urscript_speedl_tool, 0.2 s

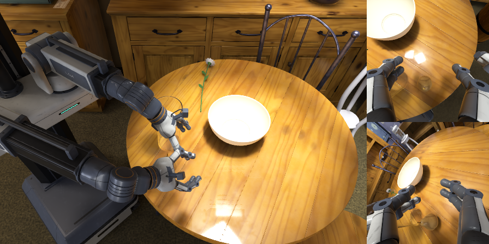R 29 722 412, 72 51 47, 13 57 -81, 50, tips 0 -34 145, 12 33 146, -12 33 147. L 7 739 522, 53 85 0, 3 -2 -100, 99, tips 0 59 146, 12 -57 147, -12 -58 147. Camera 1692, 0 77 63, 100 0 0

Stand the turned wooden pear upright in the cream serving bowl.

speedl(in_tool([0.025, 0.049, -0.124, 0.07, -0.03, -0.33]), a=5) # right
rq_move(154) # right
set_thumb([0.000, 0.000, 0.000]) # right
set_index([0.000, 0.000, 0.000]) # right
set_middle([0.000, 0.000, 0.000]) # right
speedl(in_tool([-0.230, 0.114, -0.052, 0.34, -0.08, -0.15]), a=5) # left
rq_move(53) # left
set_thumb([0.000, 0.000, 0.000]) # left
set_index([0.000, 0.000, 0.000]) # left
set_middle([0.000, 0.000, 0.000]) # left
